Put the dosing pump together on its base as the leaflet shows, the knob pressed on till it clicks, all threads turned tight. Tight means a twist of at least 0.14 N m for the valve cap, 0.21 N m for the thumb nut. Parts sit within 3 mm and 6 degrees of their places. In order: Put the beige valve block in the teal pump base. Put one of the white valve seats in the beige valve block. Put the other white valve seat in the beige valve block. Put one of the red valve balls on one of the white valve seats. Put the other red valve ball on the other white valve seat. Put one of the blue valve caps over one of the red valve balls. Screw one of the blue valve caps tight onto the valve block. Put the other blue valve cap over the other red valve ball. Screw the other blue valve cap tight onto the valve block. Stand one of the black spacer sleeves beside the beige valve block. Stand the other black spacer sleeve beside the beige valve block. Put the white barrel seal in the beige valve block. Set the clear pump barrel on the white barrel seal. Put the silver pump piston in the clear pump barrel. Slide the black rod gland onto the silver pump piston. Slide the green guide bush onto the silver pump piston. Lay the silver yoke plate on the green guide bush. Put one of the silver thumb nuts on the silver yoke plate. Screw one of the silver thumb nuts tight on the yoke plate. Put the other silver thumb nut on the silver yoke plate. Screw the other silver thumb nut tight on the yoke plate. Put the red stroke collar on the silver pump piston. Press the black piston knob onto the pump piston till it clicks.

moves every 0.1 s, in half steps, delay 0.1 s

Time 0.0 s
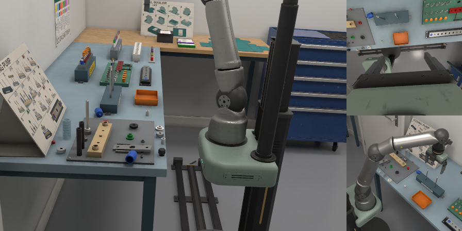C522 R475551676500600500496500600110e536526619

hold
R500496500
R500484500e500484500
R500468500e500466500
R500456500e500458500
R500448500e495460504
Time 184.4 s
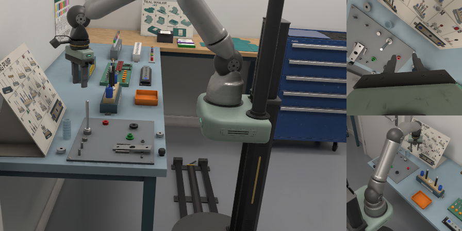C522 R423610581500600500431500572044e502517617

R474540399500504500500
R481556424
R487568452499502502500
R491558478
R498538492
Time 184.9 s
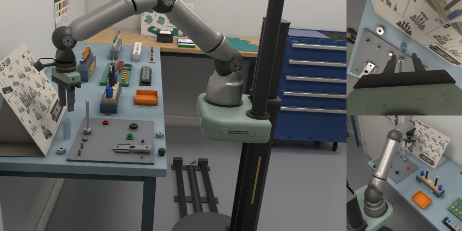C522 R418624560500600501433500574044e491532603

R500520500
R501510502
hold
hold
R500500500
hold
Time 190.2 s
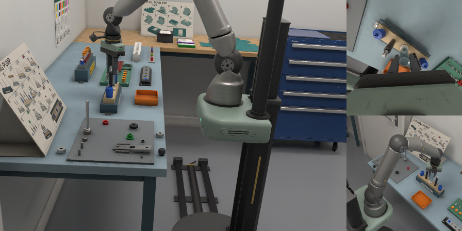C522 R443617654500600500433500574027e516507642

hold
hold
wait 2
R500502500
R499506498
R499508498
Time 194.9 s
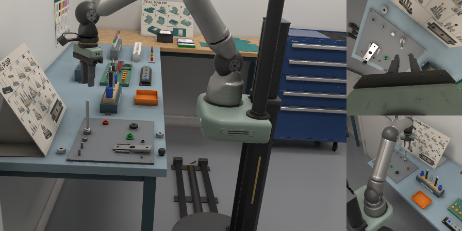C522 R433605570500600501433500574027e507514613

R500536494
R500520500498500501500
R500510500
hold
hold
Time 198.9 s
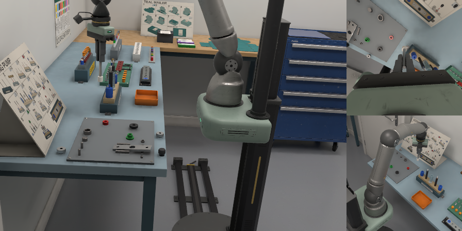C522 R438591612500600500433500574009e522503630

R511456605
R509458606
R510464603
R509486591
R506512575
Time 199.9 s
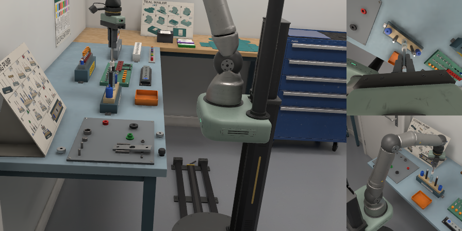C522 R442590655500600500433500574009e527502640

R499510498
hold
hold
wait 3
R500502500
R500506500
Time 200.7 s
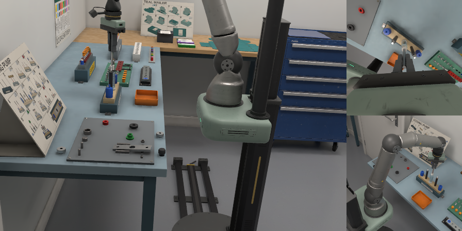C522 R442593654500600500433500574009e526502640

R502510499
R502510499
R500508500
R498506501
R500508500
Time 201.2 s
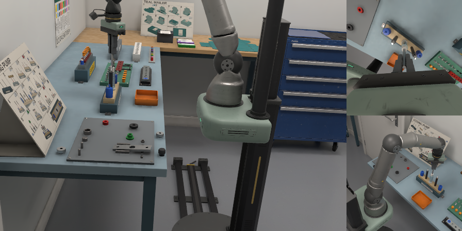C522 R443595654500600500433500574009e525502640

R500510500
R500510500
R500510500
hold
R500502500
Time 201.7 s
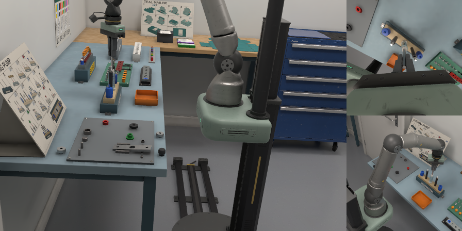C522 R442598654500600500433500574009e524503641

hold
hold
R500512500
R500526500
R500538500
R500544500
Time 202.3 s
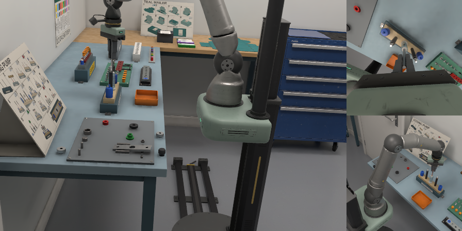C522 R442601654500600500433500574009e523503641

R500540500
R500530500
R502520499
R500514500
hold
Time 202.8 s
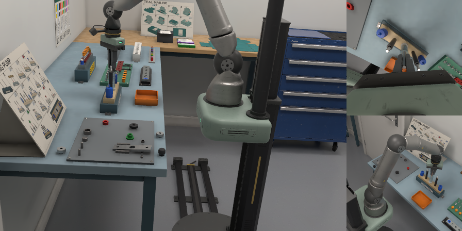C522 R443611654500600500433500574009e519505642

R500502500500500500510
hold
hold
hold
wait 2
R500484500
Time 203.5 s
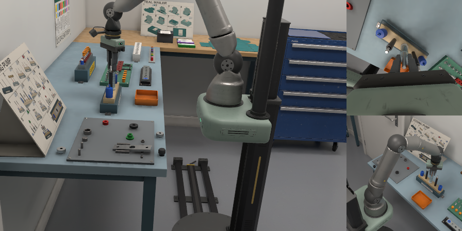C522 R442612654500600500433500574019e518505642

R500464500
R500444500
R500428500
R503422495
R507428488500500500503
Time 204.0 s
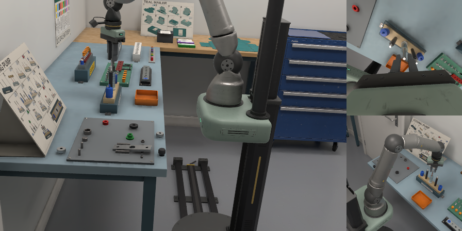C522 R442600654500600500433500574019e523503641

R512454471
R521484452500500500506
R528518433
R535542421499500498505
R539554413
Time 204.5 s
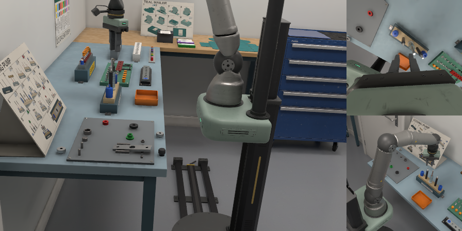C522 R447591644500600500433500574025e531500637

R540554411500500500504
R542554410
R542556410500500500504
R542556410
R540556411500500500504
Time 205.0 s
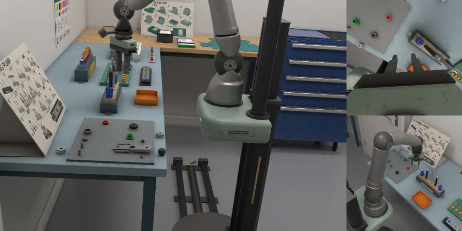C522 R458607619500600500433500574038e533499632

R539556409
R540556411500500500504
R538558418
R533564429
R522572449
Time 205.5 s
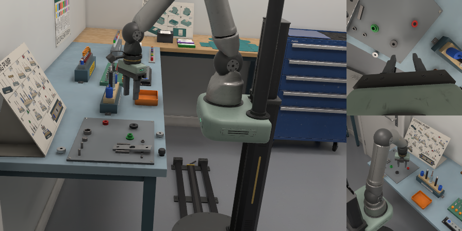C522 R469623594500600501433499574046e527502624

R514572469
R506556486
R503536495
R500518500
R498508501
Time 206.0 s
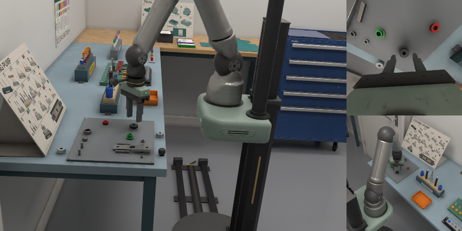C522 R472639586500600501433500574046e516508617

hold
hold
hold
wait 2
R502514499
R502526499498502501500
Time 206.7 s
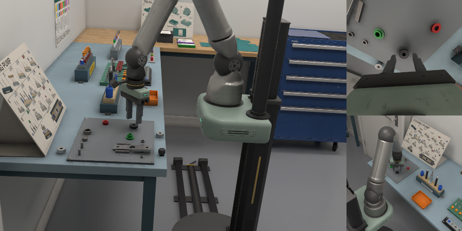C522 R472640586500600500433500574046e516508617

R500528500
R500520500500500500500
R500512500
hold
hold
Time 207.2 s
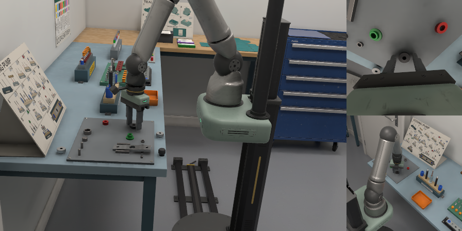C522 R473646586500600500433500574046e512511615

R500498500500500500460
R499500498500500500460
R500500500500500500469
R500500500
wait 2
R500484500
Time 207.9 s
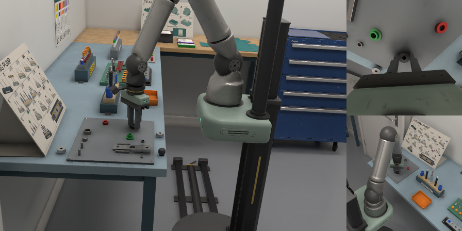C522 R473646586500600500433500574030e512511615

R499466502
R497444509
R491428519
R481420541
R471422563
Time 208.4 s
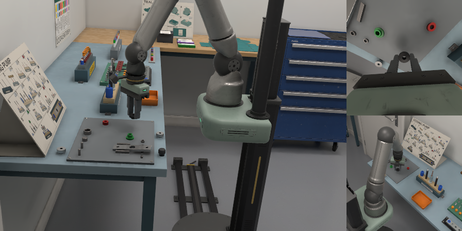C522 R472637588500600500433500574030e520505620

R465428577
R463436584
R461440587
R461440585
R461438585
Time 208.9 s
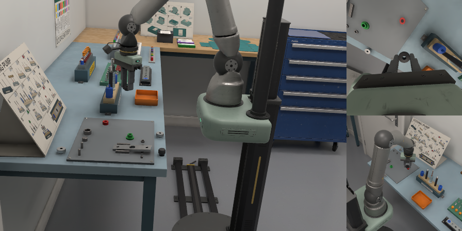C522 R462615610500600500433500574030e530500630

R461440587
R461440587
R461438585
R463438584
R464444582
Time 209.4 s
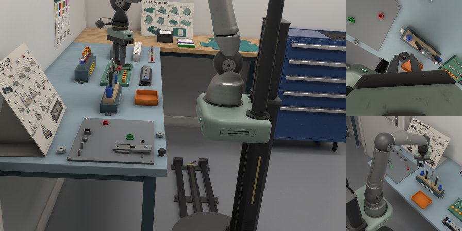C522 R453599631500600500433500574030e533499636

R466456575
R471476563
R478508546
R486532531
R492538515
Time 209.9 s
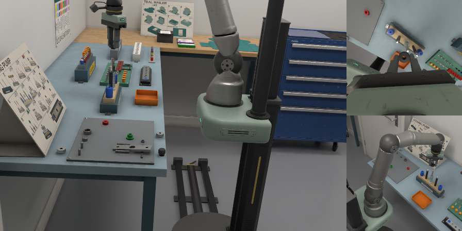C522 R444588651500600500433500574030e528501640

R497530505
R500520500
hold
R500502500
hold
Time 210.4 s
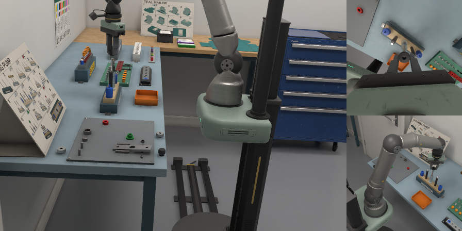C522 R442596654500600500433500574030e525502641

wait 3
R500502500
R502508499
R502510499
R500510500
R500508500
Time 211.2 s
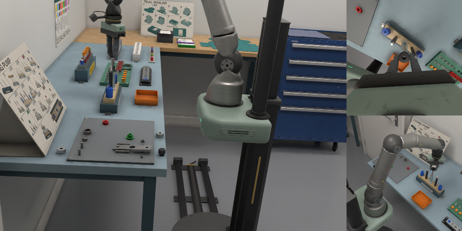C522 R443597654500600500433500574030e525502641

R500508500
R500508500
R500510500
R500510500
R500510500
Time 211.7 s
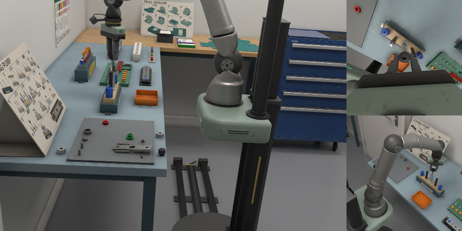C522 R443600654500600500433500574030e524503641

R500510500
R500510500
R500510500
R500510500
R500510500
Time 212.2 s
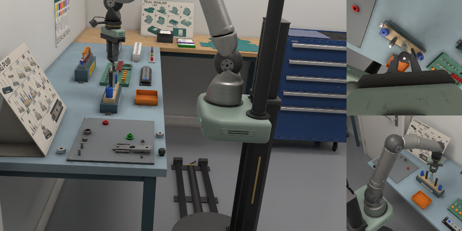C522 R443603654500600500433500574030e523503642

R500510500
R500510500
R500510500
R500510500
R500510500
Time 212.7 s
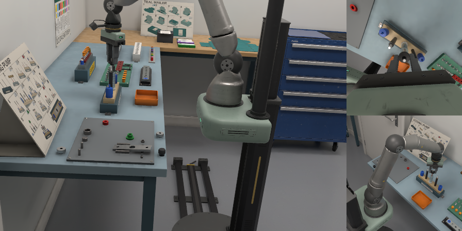C522 R443606654500600500433500574030e521504642

R500510500
R500512500
R500512500
R500510500
R500510500
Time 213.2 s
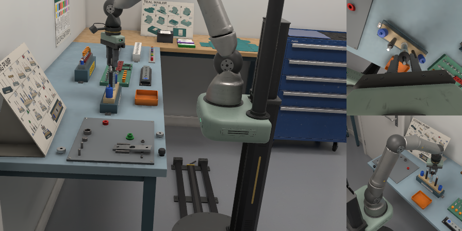C522 R443609654500600500433500574030e520504642

R500510500
R500510500
R500510500
R500510500
R500510500
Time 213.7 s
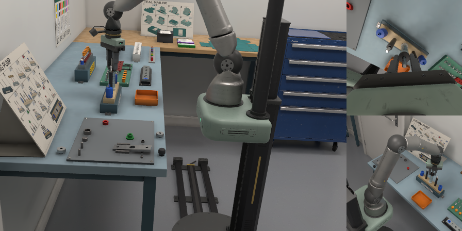C522 R443611654500600500433500574030e519505642

R500510500
R500510500
R500510500
R500510500
R500510500
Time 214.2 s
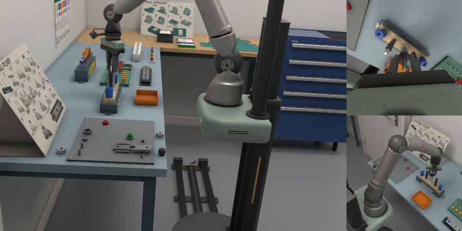C522 R443614654500600500433500574030e517506643

R500500500
hold
hold
hold
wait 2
R498502499
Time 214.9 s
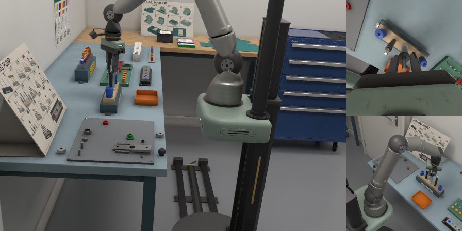C522 R443614654500600500433500574030e517506643

hold
R501504502
R504504505
R502504501
R499504496
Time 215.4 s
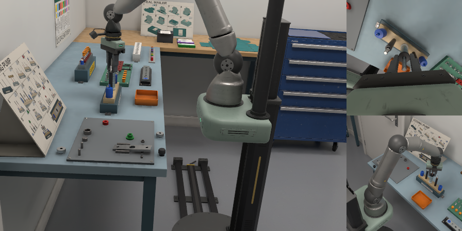C522 R443614655500600500433500574030e517506643

R498504499
R499504504
R502504501
R503504497
R499504498
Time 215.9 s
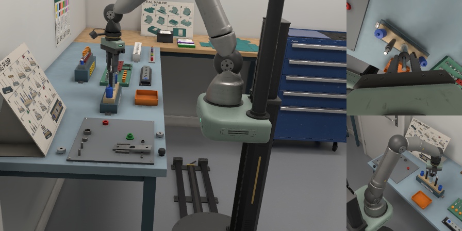C522 R443614655500600500433500574030e518506643

R497504503
R501504502
R506504498
R501504498
R496504499
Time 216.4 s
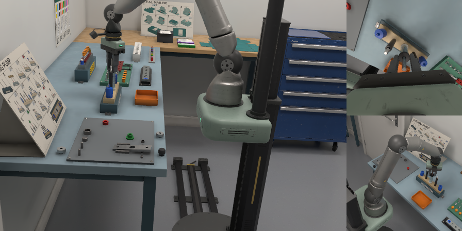C522 R443614654500600500433500574030e518506643

R501504502
R507504502
hold
R499504498
hold
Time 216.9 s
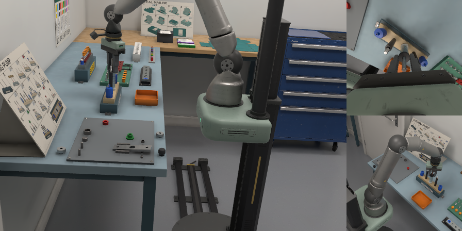C522 R443614655500600500433500574030e518506643

hold
hold
R500502500
R500504500
R500504500
hold
